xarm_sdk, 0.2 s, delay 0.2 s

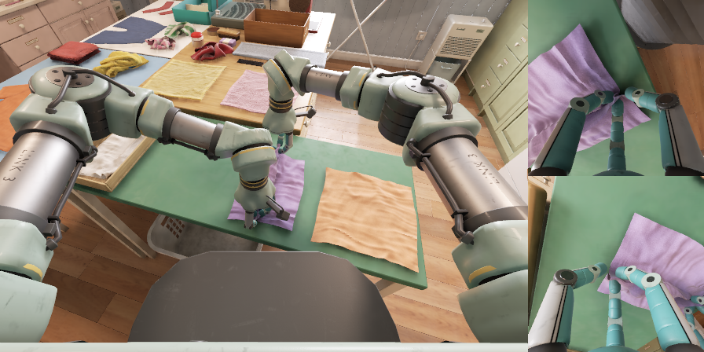R 602 -43 53, 0 0 -100, -96 30 0, 12, tips 0 -24 147, 8 3 146, -9 3 146. L 393 20 16, 0 -1 -100, -96 30 0, 12, tips 0 24 146, 9 -6 147, -7 -1 145. Base. Head 0 52. Camera 102 0 550, 62 0 -79, 0 -100 0
right.set_servo_cartesian([601.5, -42.8, 53.1, -180.0, -0.1, -107.2])
right.set_gripper_position(69)
right.move_thumb(0.0, -23.5, 147.1)
right.move_index(8.1, 3.3, 146.1)
right.move_middle(-8.6, 3.1, 145.9)
left.set_servo_cartesian([392.7, 19.5, 16.4, -179.8, -0.4, -107.2])
left.set_gripper_position(69)
left.move_thumb(0.0, 23.6, 146.4)
left.move_index(8.9, -5.9, 147.1)
left.move_middle(-6.9, -1.0, 145.3)
base.move(0.0, 0.0, 0.0)
head.move(0.0, 51.6)

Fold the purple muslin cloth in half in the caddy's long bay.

right.set_servo_cartesian([601.5, -42.2, 66.9, -179.9, -0.1, -107.2])
right.set_gripper_position(0)
right.move_thumb(0.0, -23.7, 146.9)
right.move_index(4.2, 2.4, 143.9)
right.move_middle(-3.3, 1.7, 143.7)
left.set_servo_cartesian([391.6, 21.9, 44.6, -179.9, -0.4, -107.2])
left.set_gripper_position(0)
left.move_thumb(0.0, 24.3, 147.0)
left.move_index(3.5, -2.4, 144.5)
left.move_middle(-3.6, -2.1, 144.3)
base.move(0.0, 0.1, 0.0)
